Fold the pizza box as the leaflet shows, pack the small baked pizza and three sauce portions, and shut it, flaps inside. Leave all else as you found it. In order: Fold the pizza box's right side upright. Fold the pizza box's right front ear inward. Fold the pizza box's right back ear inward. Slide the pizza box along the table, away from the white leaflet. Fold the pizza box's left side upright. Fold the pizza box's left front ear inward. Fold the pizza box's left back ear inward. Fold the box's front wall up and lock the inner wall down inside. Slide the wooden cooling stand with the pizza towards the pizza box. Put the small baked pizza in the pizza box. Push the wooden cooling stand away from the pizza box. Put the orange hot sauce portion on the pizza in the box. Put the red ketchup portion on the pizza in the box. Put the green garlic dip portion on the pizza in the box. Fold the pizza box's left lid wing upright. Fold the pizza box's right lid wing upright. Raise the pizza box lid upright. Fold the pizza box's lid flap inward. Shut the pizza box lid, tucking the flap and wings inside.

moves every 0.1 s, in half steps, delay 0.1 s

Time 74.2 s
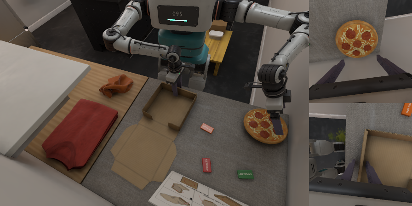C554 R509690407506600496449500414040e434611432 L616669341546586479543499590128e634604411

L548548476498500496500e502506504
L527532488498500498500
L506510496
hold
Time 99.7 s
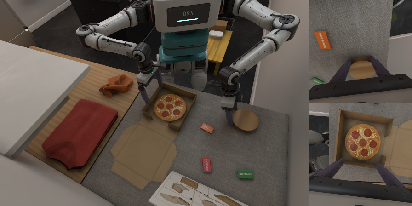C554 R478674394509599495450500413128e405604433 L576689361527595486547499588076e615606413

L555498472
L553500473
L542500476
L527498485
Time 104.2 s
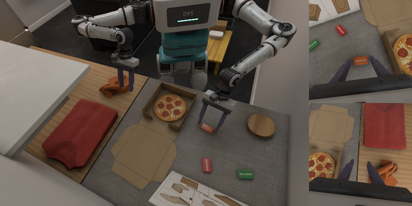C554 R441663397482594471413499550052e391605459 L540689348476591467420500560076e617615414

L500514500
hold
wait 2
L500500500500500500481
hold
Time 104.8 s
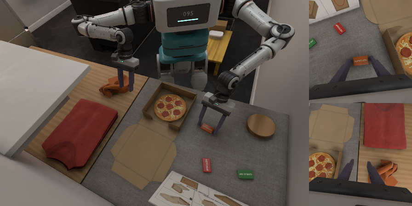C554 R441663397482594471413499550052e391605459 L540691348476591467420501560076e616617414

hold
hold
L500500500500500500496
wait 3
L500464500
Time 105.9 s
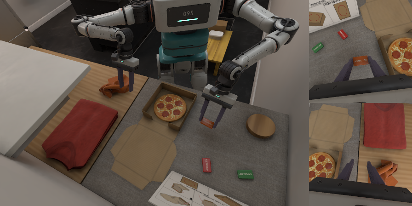C554 R441662397482594471413499550052e391605459 L538677349476591467420500560060e617611413

L423480545
L412492551
L412496551
L412496551
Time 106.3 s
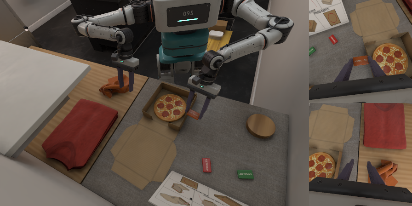C554 R441663397482594471413499550052e391605459 L521672359476591467420500560060e608606410

L412496549e435494487
L412496549e430490491
Re499500504 L414498551e427492493
L414498551
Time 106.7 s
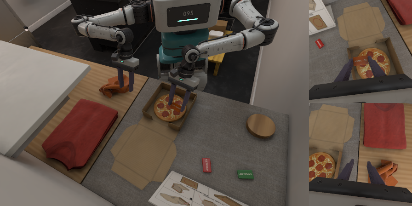C554 R441663397482594471413499550052e391605459 L501672370476591467420500560060e593605407

L414496549499500502500
L431522541
L449544528
L473560515
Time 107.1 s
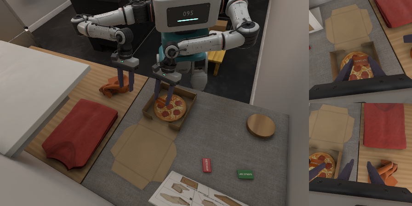C554 R441663397482594471413499550052e391604459 L484674380476591467420500559060e577606407

L493566504e485532502
L500554500e498522501
L500536500500500500500
L500518500
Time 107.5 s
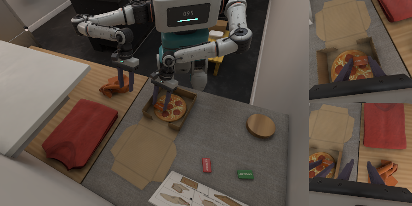C554 R441663397482594471413499550052e391604459 L482687381476591467420500560060e573612408

hold
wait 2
L500500500500500500516
hold
hold
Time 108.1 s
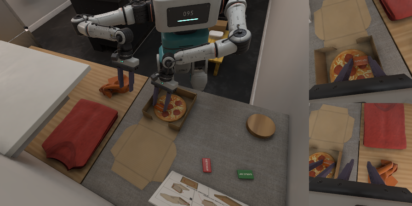C554 R441663397482594471413499550052e391604459 L482688381476591467420500559060e572613408

hold
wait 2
L500498500
L500494500
L500486500
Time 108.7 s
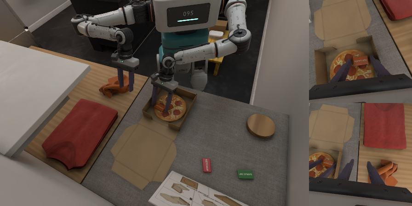C554 R441663397482594471413499550052e391604459 L482688381476591467420500559076e572613408

L500470500
L500458500
L500470500
hold
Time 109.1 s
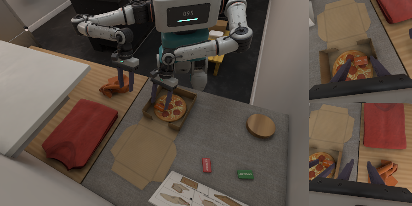C554 R441663397482594471413499550052e391604459 L482682381476591467420500559076e573610408

hold
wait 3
L500502500
hold
hold
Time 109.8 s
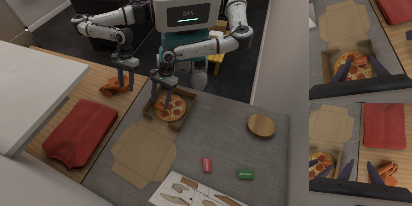C554 R441663397482594471413499550052e391604459 L482681381476591467420500559076e573610408

hold
L507470489498498501477
L518444474496494501500
L535456447493488502500e526472497
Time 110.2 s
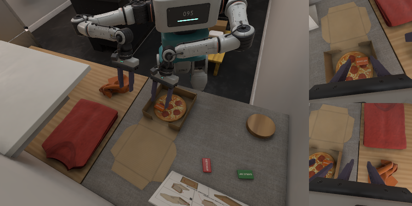C554 R441663397482594471413499550052e391604459 L483676379476591466419500558076e574609408

L548484424491484504500
L555496411491482504500
L557498412491482504500
L557498414489482503500
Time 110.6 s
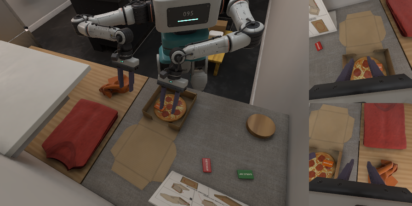C554 R441663397482594471413499550052e391604459 L494672363478588457412502548053e581606407

L555496413487480503500e525496501
L555496413488480505500
L557494414488482505500
L559496414489482503500
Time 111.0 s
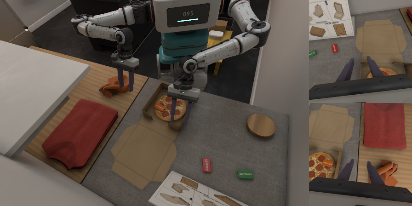C554 R441663397482594471413499550052e391604459 L507671343483583447406502534053e587606407

L557496414489482503500
L554498415489480503500e500504500
L556496416487480503500
L557494414486482505500
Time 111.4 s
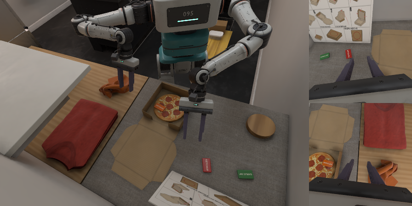C554 R441662397482594471413499550052e391604459 L519671324489578438402502520053e589608407

L556498416488482505500
L553508421489482503500
L546524432491484504500
L527550455493490502500
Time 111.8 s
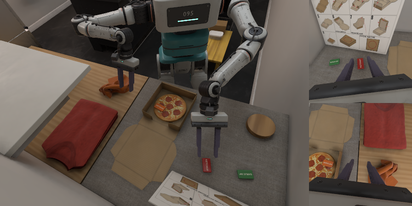C554 R441663397482594471413499550052e391604459 L532672306496572431400500506053e586612407

L511566482e474534503
L501546496
hold
L498502501
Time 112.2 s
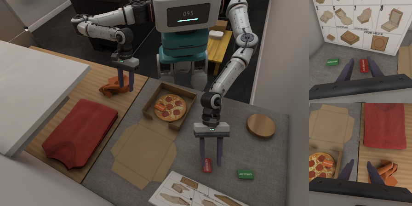C554 R441663397482594471413499550052e391604459 L534682302498571429400500503053e581619408

hold
L498504501
L492520506500506500500
L485538510500512500500
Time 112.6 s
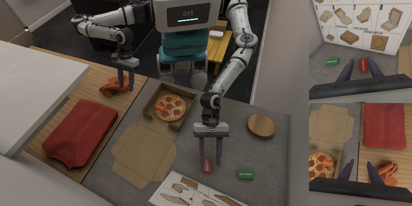C554 R441663397482594471413499550052e391604459 L534683302497571429400500504053e581619408

L490540508500510500500
L495530503
L499516502
hold
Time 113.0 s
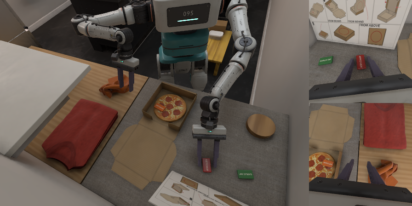C554 R441663397482594471413499550052e391604459 L532690303493571430400500510053e581623408

hold
L500500500500500500479
hold
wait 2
L500500500
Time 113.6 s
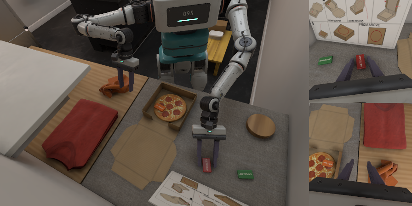C554 R441663397482594471413499550052e391604459 L532690303493571429400500510047e581623408

hold
hold
L500500500500500500496
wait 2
L501464498
L499428502
L493416517e531444492
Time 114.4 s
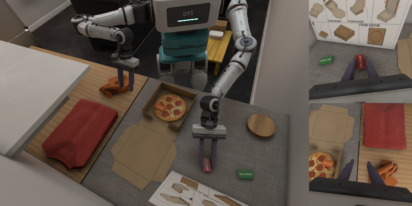C554 R441663397482594471413499550052e391604459 L532688303493570429400500510035e582622408

L489428534500504500500e538448492
L479454561500506500500
L469482585502508501500
L466494596500510500500
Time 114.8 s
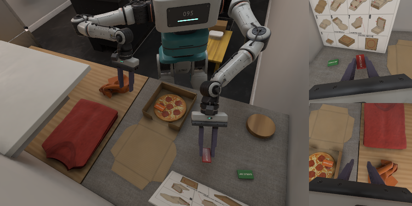C554 R441663397483594471413499550052e391604459 L529672311491570429401500512035e591612407

L465498598500510500500e531488502
Re500498500 L465500598502508499500
L465500598502508499500
L463498598502510501500
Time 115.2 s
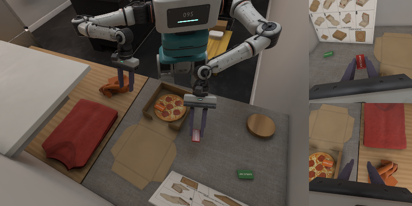C554 R441663397482594471413499550052e391605459 L522671333487570430402500519035e599608408

L463502598502510501500
L464498596500510500500
L463498598500510500500e488496497
L465498598500508500500
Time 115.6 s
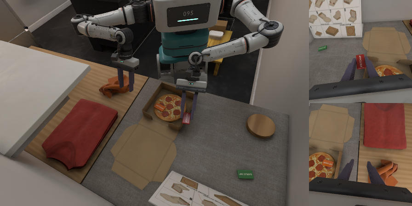C554 R441663397482594471413499550052e391604459 L514670355481570431404500526035e600609408

L466498596501508498500
L464498596502510499500
L464502594502510501500e462500496
L472522579500508500500
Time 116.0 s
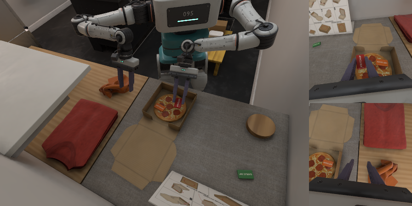C554 R441663397482594471413499550052e391604459 L506670377477571433406500533035e594609407

L480542559500506500500
L487560532
L495570509
L500558500e493528504
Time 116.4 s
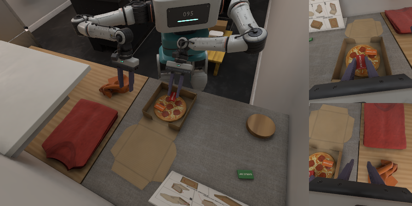C554 R441663397482594471413499550052e391605459 L501678390474570434407500537035e587615407

L500538500
L500518500
hold
hold
